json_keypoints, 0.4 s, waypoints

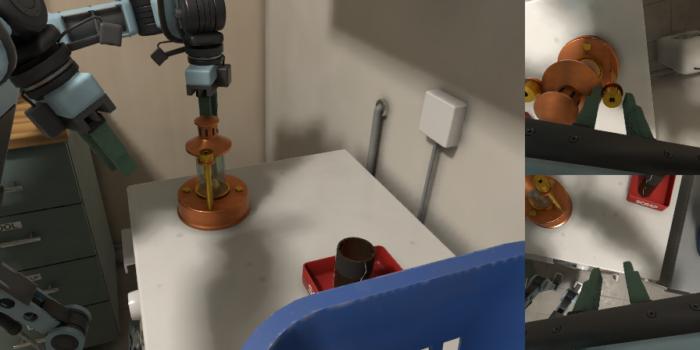R 396 -189 260, 41 7 -91, 62 -75 22, 31. L 492 120 173, 0 -1 -100, 20 98 -1, 32. Base. Camera 553 -682 537, 5 85 -52, 100 -6 -1
{"right": {"points": [347.2, -198.0, 369.2, 380.4, -169.8, 254.4, 412.5, -208.3, 265.8]}, "left": {"points": [491.9, 121.4, 292.9, 496.9, 145.6, 172.7, 486.4, 95.2, 173.2]}, "base": [0.0, 0.0, 0.000]}

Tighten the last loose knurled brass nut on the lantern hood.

{"right": {"points": [347.3, -198.0, 369.1, 380.4, -169.9, 254.3, 412.5, -208.4, 265.7]}, "left": {"points": [492.5, 120.5, 293.3, 475.2, 139.0, 173.2, 510.0, 101.0, 173.4]}, "base": [0.0, -0.1, 0.000]}
